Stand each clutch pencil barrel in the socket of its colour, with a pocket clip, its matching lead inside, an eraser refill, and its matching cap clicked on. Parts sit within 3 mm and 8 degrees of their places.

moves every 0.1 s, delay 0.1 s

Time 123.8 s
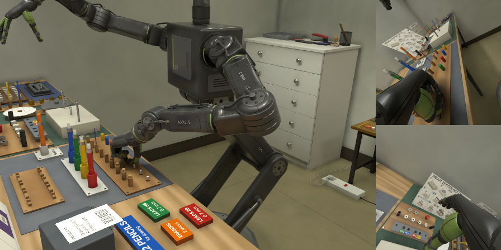C521 R355538556501600500411501455096t515488623i521606624m504606625r487607622l472604602e406525628 L452626497487599508585516450000t517465607i519447608m507457574r491460566l479461559e544565445

Lt500498499i500502499m500500497
L500493501r500500498
L500484501l501500499
L496471501r500500499
L488461501
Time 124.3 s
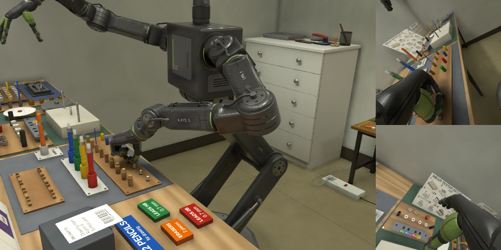C521 R355538556501600500411501455096t515488623i521606624m504606625r487607622l472604602e406525628 L452623497487599508585515450000t517465606i519447608m507457571r490460563l478461557e544564444

L474461502
L460464503
L453468503
L452470503
L453470503500500501500
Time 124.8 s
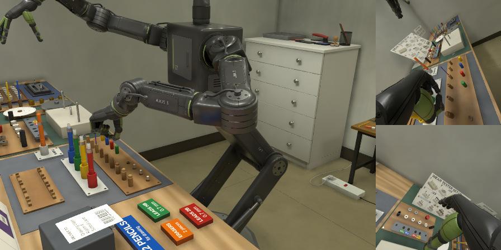C521 R355538556501600500411501455096t515488623i521606624m504606625r487607622l472604602e406525628 L436605497487599508585515450000t517465606i519447608m507457571r490459563l479461557e529564443

L453470502e452493509
L456473502
L461479502
L474493502
L488504501
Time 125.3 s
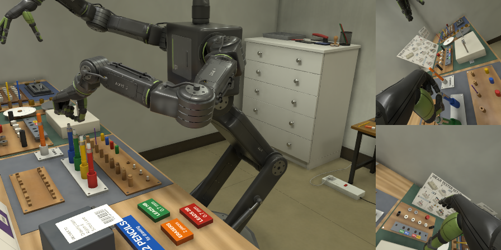C521 R355538557501600500411501455096t515488623i521606624m504606625r487607622l472604602e406525629 L411591498487599508585515450000t517465606i519447608m507457571r490459563l479461557e504561448

L498506500
hold
hold
hold
hold
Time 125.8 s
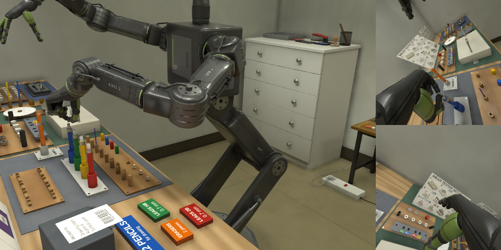C521 R355538557501600500411501455096t515488623i521606624m504606625r487607622l472604602e406525629 L408592498487599508585516450000t517465606i519447608m507457571r490459563l479461557e502562449

hold
hold
L501499500
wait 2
L501501500
L501502499
L501503499
L501503500
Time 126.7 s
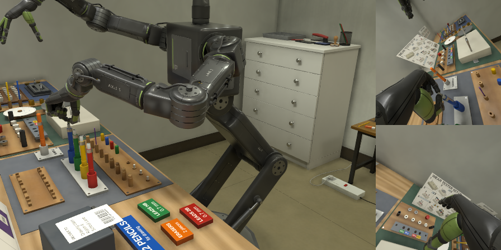C521 R355538557501600500411501455096t515488623i521606624m504606625r487607622l472604602e406525629 L408593497486599508585516450000t517465606i519447608m507457571r490459563l479461557e502562449

L501503500
L500502500
hold
hold
L501499501
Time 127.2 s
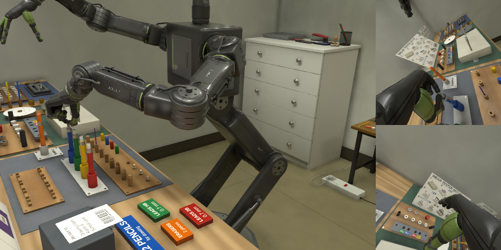C521 R355538557501600500411501455096t515488623i521606624m504606625r487607622l472604602e406525629 L407595497486599508585516450000t517465606i519447608m507457571r490459563l479461557e502563449

hold
hold
Lt500499500i500501500
L501500500t500501500i500501500
Lt500502500i500498500
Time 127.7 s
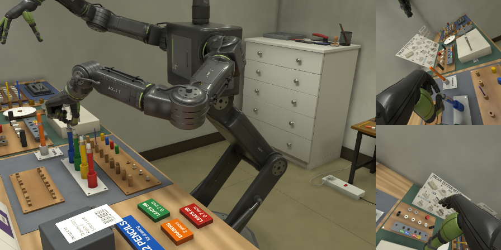C521 R355538557501600500411501455096t515488623i521606624m504606625r487607622l472604602e406525629 L407595497486599508585516450000t517465606i519447608m507457571r490459563l479461557e502563449

L501498500t500505502i499496500
L501493500t500510501i499487499m500500501r500500501l500500501
L503489500t500511502m500500502r500500502l500500502
L514490499499499501500t500503500
L527495496t500497499m500500502r500500502
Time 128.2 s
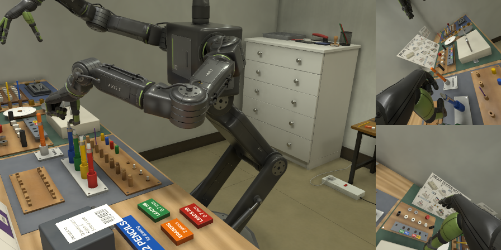C521 R355538557501600500411501455096t515488623i521606624m504606625r487607622l472604602e406525629 L408592497486599508585516450015t517476607i518435607m507457572r490460564l479461558e502562449

L540505492498498501500l500500501
L547515490497498501500
L550520490497498502500
L550521490497497502500
L550521491497497501500
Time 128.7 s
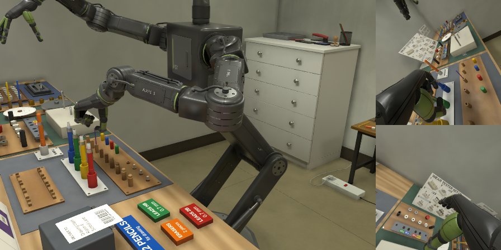C521 R355538557501600500411501455096t515488623i521606624m504606625r487607622l472604602e406525629 L431598493483599503587516453012t517472606i518434607m507457574r490460566l478461559e523562444

L550521491497498501500
L548522491497498501500
L545526492497498501500
L532532495
L516536498499499500500
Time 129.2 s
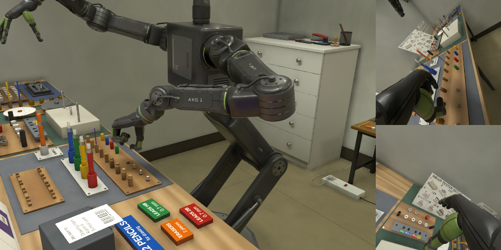C521 R355538556501600500411501455096t515488623i521606624m504606625r487607622l472604602e406525628 L456611488480598497588516456012t517472606i518434607m507457574r490460566l478461559e552556444

L505530499
L501519500
L500508501
L501502501
hold
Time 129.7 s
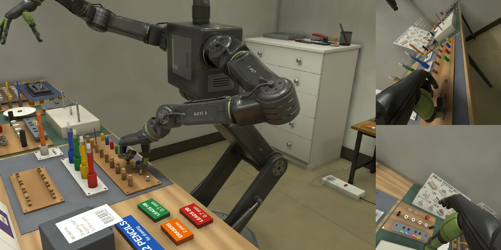C521 R355538556501600500411501455096t515488623i521606624m504606625r487607622l472604602e406525628 L458623487481598496589516456012t517472606i518434607m507457574r490460566l478461559e554558445

hold
hold
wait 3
L500502501t500497500i500504500
L500505501
L500507501t500497500i500504500
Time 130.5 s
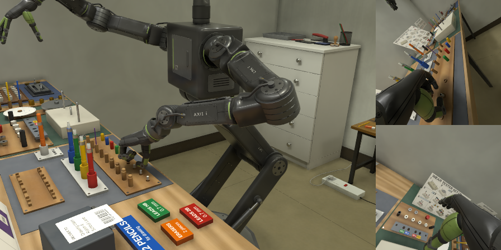C521 R355538556501600500411501455096t515488623i521606624m504606625r487607622l472604602e406525628 L459624487481598496589516456009t517471606i518436607m507457574r490460566l478461559e554558445

L500506501t500497500i500504500
Li500504501
L501500501t500501500i500504500
Lt500503500i500505500
Li501505500
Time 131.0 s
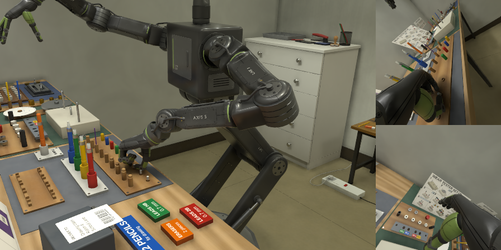C521 R355538556501600500411501455096t515488623i521606624m504606625r487607622l472604602e406525628 L458626487481598496589516456004t517468606i518442608m507457574r490460566l478461559e554559445

Lt500502500i500505500
Li500505500
Lt500498499i500501499m500500499r500500499l501500499
L500498501t500495500i500502500m499500501r500500501l501500500
L500493501r500500501
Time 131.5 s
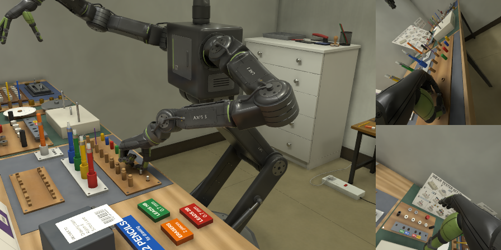C521 R355538556501600500411501455096t515488623i521606624m504606625r487607622l472604602e406525628 L459626487481598496589516456002t517469606i519448608m507457573r490460565l479461559e554559445

L499486501t500496500
L488478500t500499499i500502498m500499500r500500499e491496497
L476472500t500500499m500499498r500500498l500500499
L466468499r500500497l500500498
L461467499m500500497
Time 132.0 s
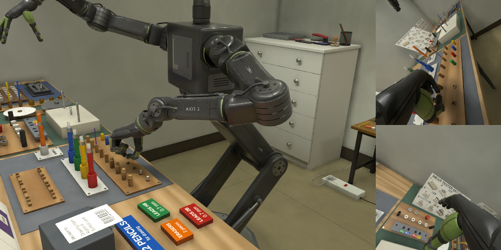C521 R355538556501600500411501455096t515488623i521606624m504606625r487607622l472604602e406525628 L451616487481598496589516456000t517466606i519448608m506456573r490460565l479461559e550558444

L459465499
L460464499
L460465499
L460466499
L462469499e460493503
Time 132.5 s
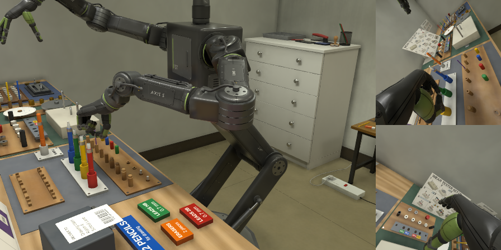C521 R355538556501600500411501455096t515488623i521606624m504606625r487607622l472604602e406525629 L429598486481598496589515456000t517466606i519448607m506456571r490460563l479461557e529561443

L467475499
L479490500500500501500
L491503500
L498506500
hold
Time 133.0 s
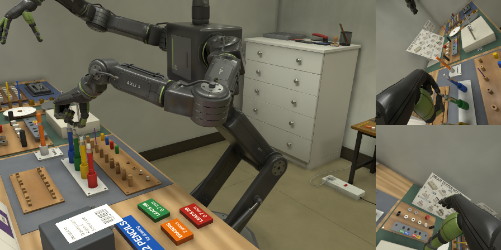C521 R355538557501600500411501455096t515488623i521606624m504606625r487607622l472604602e406525629 L416592485481598496588516456000t517466606i519448607m506456571r490460563l479461557e515560444

hold
hold
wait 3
L501501500
L501502500
L501502500
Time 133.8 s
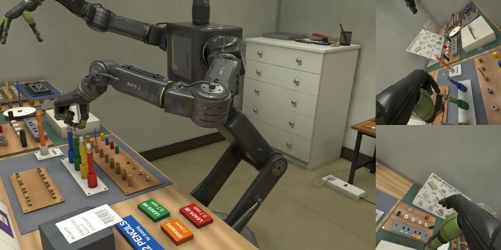C521 R355538557501600500411501455096t515488623i521606624m504606625r487607622l472604602e406525629 L416593485480598496588516456000t517466606i519448607m506456571r490460563l479461557e515560445

L501502501
L501502501
L501502502
hold
hold
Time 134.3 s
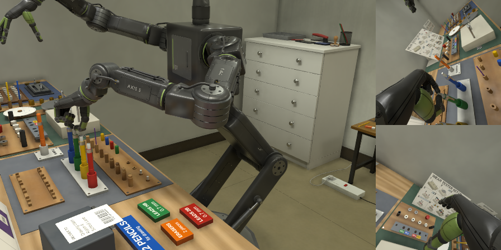C521 R355538557501600500411501455096t515488623i521606624m504606625r487607622l472604602e406525629 L416594485480598496588516456000t517466606i519448607m506456571r490460563l479461557e515561445

hold
hold
L501500500i500501500r500500499l500500499
hold
Lt500501500i500499500r500500501l500500501
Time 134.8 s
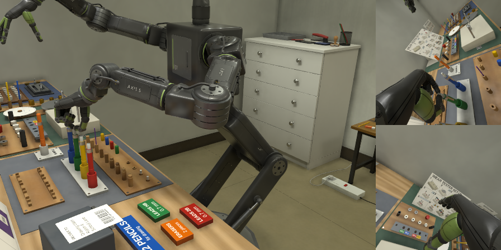C521 R355538557501600500411501455096t515488623i521606624m504606625r487607622l472604602e406525629 L416595485480598496588516456000t517466606i519448608m506456571r490460563l479461557e515561445

L501498501t500503500i500497500r500500501l500500501
L501493501t500505500i500495499
L503488501t499508501i498487500m500500501r500500501l500500501
L512489499t500503500i498489500m500500502
L524495496t500499500r500500502l501500501
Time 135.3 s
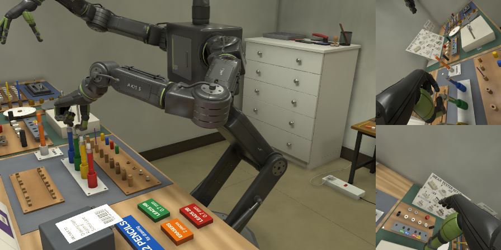C521 R355538556501600500411501455096t515488623i521606624m504606625r487607622l472604602e406525629 L417592485480598496588516456008t517472606i519442607m506456571r490460564l478461558e515560444

L537506494t501498500m500500502l501500501
L546515494m500500502
L549521494
L548521493
L548521493
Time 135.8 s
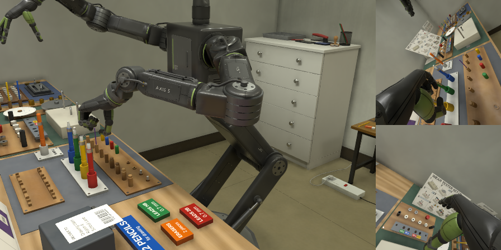C521 R355538556501600500411501455096t515488623i521606624m504606625r487607622l472604602e406525629 L436597482480598496588516456012t518472606i517434608m506457574r490460566l479461559e536558442

L548522494500501499500
L547524494
L543527494
L529532496
L514535499
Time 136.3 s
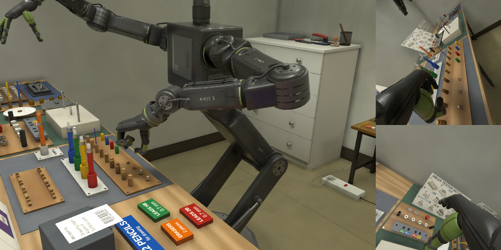C521 R355538556501600500411501455096t515488623i521606624m504606625r487607622l472604602e406525628 L461610479480598496588516456012t518472606i517434608m506457574r490460566l479461559e562548447

L504529500
L501518501
L501508501
hold
L501499501
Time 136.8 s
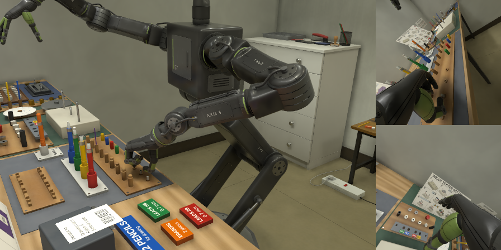C521 R355538556501600501411501455096t515488623i521606624m504606625r487607622l472604602e406525628 L465623478480598497588516456012t518472606i517434608m506457574r490460566l479461559e562550447

hold
hold
hold
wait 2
L500502501t500495500i501505500
L499505501
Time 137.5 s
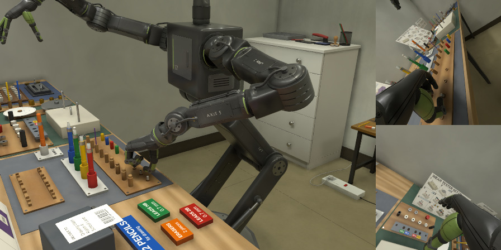C521 R355538556501600500411501455096t515488623i521606624m504606625r487607622l472604602e406525628 L465623478481598496588516456011t518472606i517434608m506457574r490460566l479461559e562550447

L500507501i501505500
L500507500i500505500
Lt500499500i500505500
L500500501t500498500i500505500
Lt500497500i501505500
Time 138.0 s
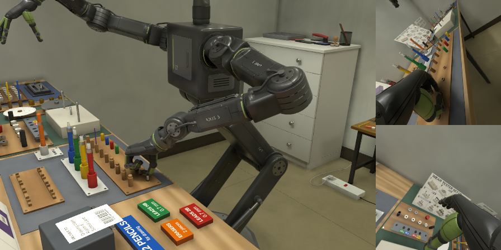C521 R355538556501600500411501455096t515488623i521606624m504606625r487607622l472604602e406525628 L465626478481598496588516456002t518467606i518442608m506457574r490460566l479461559e560552446

Lt500501500i501505500
Lt500501500i500501500
Lt500499499i500501499m500500499r500500499l500500499
Li500501499m500500498r500500498l500500498
L501498501m500500497r500500497
